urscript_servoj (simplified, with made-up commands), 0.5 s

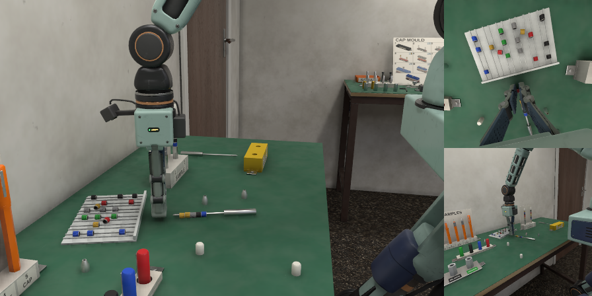R joints -5 47 3 99 -5 33 -4, 537 71 28, 1 0 -100, 27 -96 0, 8. Torso joints 345. Base. Camera 298 717 340, 18 -94 -29, -98 -18 0
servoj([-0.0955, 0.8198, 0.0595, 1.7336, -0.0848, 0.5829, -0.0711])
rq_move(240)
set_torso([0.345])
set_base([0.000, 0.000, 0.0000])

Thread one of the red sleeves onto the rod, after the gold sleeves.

servoj([-0.0934, 0.8173, 0.0601, 1.7534, -0.0844, 0.5682, -0.0718])
rq_move(247)
set_base([0.000, 0.000, -0.0002])
